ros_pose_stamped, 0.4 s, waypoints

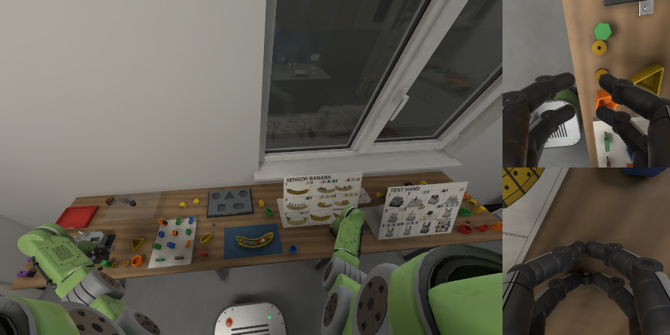R 429 -506 20, 11 -17 -98, -85 -52 0, 0, tips 18 -7 146, 18 6 146, -18 12 147, -18 -12 147. L 362 600 147, 0 0 -100, 99 -16 0, 22, tips 18 19 147, 18 -19 147, -18 -19 147, -18 19 147. Base. Camera 112 -7 917, 68 -7 -73, -10 -100 0
right_pose: {position: {x: 0.4289, y: -0.5060, z: 0.0197}, orientation: {x: 0.868, y: -0.486, z: 0.089, w: 0.050}}
right_gripper: {position: 0.0000}
right_thumb: {thumb_x: 0.0184, thumb_y: -0.0072, thumb_z: 0.1457}
right_index: {index_x: 0.0184, index_y: 0.0063, index_z: 0.1457}
right_middle: {middle_x: -0.0184, middle_y: 0.0122, middle_z: 0.1471}
right_ring: {ring_x: -0.0184, ring_y: -0.0125, ring_z: 0.1471}
left_pose: {position: {x: 0.3621, y: 0.5995, z: 0.1467}, orientation: {x: -0.762, y: -0.648, z: 0.000, w: 0.002}}
left_gripper: {position: 0.0221}
left_thumb: {thumb_x: 0.0185, thumb_y: 0.0193, thumb_z: 0.1468}
left_index: {index_x: 0.0184, index_y: -0.0188, index_z: 0.1469}
left_middle: {middle_x: -0.0184, middle_y: -0.0188, middle_z: 0.1468}
left_ring: {ring_x: -0.0184, ring_y: 0.0186, ring_z: 0.1468}
base: {forward: 0.0000, left: 0.0000, turn_left: 0.000}

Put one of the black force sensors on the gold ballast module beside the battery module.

right_pose: {position: {x: 0.4284, y: -0.5048, z: 0.0214}, orientation: {x: 0.865, y: -0.485, z: 0.111, w: 0.060}}
right_thumb: {thumb_x: 0.0184, thumb_y: -0.0048, thumb_z: 0.1450}
right_index: {index_x: 0.0184, index_y: 0.0036, index_z: 0.1442}
right_middle: {middle_x: -0.0184, middle_y: 0.0048, middle_z: 0.1443}
right_ring: {ring_x: -0.0184, ring_y: -0.0051, ring_z: 0.1443}
left_pose: {position: {x: 0.3623, y: 0.5994, z: 0.1467}, orientation: {x: -0.762, y: -0.648, z: 0.000, w: 0.002}}
left_thumb: {thumb_x: 0.0185, thumb_y: 0.0197, thumb_z: 0.1467}
left_index: {index_x: 0.0184, index_y: -0.0187, index_z: 0.1469}
left_middle: {middle_x: -0.0184, middle_y: -0.0184, middle_z: 0.1469}
left_ring: {ring_x: -0.0184, ring_y: 0.0184, ring_z: 0.1469}
base: {forward: 0.0000, left: -0.0001, turn_left: 0.000}
